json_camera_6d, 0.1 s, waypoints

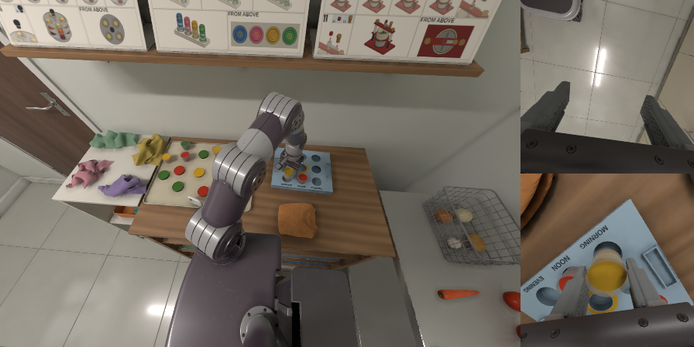R 137 -10 887, 0 54 84, -82 -48 31, 49. L -411 747 286, 0 54 84, -7 84 -54, 94. Base. Head -86 57. Camera 836, 0 -54 -84
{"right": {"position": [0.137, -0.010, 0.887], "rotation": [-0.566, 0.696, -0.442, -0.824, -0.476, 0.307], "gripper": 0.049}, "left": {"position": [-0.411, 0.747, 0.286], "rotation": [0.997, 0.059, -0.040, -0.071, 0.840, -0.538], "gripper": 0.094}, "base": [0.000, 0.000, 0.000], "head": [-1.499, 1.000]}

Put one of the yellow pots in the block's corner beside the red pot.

{"right": {"position": [0.137, 0.006, 0.913], "rotation": [-0.566, 0.698, -0.439, -0.824, -0.477, 0.304], "gripper": 0.043}, "left": {"position": [-0.411, 0.747, 0.286], "rotation": [0.997, 0.059, -0.040, -0.071, 0.840, -0.538], "gripper": 0.094}, "base": [0.000, 0.000, 0.000], "head": [-1.484, 0.998]}
